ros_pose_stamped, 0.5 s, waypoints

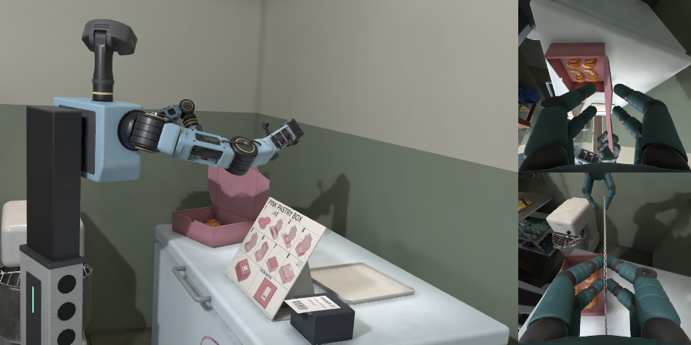R 613 -98 302, 1 84 -55, 100 -3 -4, 0, tips 19 -6 131, 19 7 131, -19 7 131, -19 -6 130. L 607 182 264, 1 -57 -82, 100 -3 4, 23, tips 19 20 131, 19 -19 131, -19 -19 131, -19 19 131. Base. Camera -828 -1597 612, 69 70 -17, 72 -69 6
right_pose: {position: {x: 0.6130, y: -0.0983, z: 0.3022}, orientation: {x: -0.638, y: -0.607, z: -0.329, w: 0.342}}
right_gripper: {position: 0.0000}
right_thumb: {thumb_x: 0.0186, thumb_y: -0.0056, thumb_z: 0.1307}
right_index: {index_x: 0.0186, index_y: 0.0073, index_z: 0.1308}
right_middle: {middle_x: -0.0186, middle_y: 0.0073, middle_z: 0.1306}
right_ring: {ring_x: -0.0186, ring_y: -0.0058, ring_z: 0.1303}
left_pose: {position: {x: 0.6065, y: 0.1819, z: 0.2636}, orientation: {x: 0.689, y: 0.660, z: -0.203, w: 0.221}}
left_gripper: {position: 0.0228}
left_thumb: {thumb_x: 0.0186, thumb_y: 0.0195, thumb_z: 0.1309}
left_index: {index_x: 0.0186, index_y: -0.0195, index_z: 0.1313}
left_middle: {middle_x: -0.0186, middle_y: -0.0194, middle_z: 0.1313}
left_ring: {ring_x: -0.0186, ring_y: 0.0195, ring_z: 0.1313}
base: {forward: 0.0000, left: 0.0000, turn_left: 0.000}

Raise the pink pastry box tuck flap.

right_pose: {position: {x: 0.5941, y: -0.0978, z: 0.3016}, orientation: {x: -0.589, y: -0.645, z: -0.410, w: 0.261}}
right_thumb: {thumb_x: 0.0186, thumb_y: 0.0143, thumb_z: 0.1185}
right_index: {index_x: 0.0186, index_y: -0.0212, index_z: 0.1114}
right_middle: {middle_x: -0.0186, middle_y: -0.0205, middle_z: 0.1118}
right_ring: {ring_x: -0.0186, ring_y: 0.0210, ring_z: 0.1124}
left_pose: {position: {x: 0.6066, y: 0.1821, z: 0.2636}, orientation: {x: 0.689, y: 0.660, z: -0.203, w: 0.220}}
left_gripper: {position: 0.0233}
left_thumb: {thumb_x: 0.0186, thumb_y: 0.0199, thumb_z: 0.1309}
left_index: {index_x: 0.0186, index_y: -0.0199, index_z: 0.1310}
left_middle: {middle_x: -0.0186, middle_y: -0.0198, middle_z: 0.1309}
left_ring: {ring_x: -0.0186, ring_y: 0.0199, ring_z: 0.1310}
base: {forward: -0.0001, left: -0.0001, turn_left: 0.000}
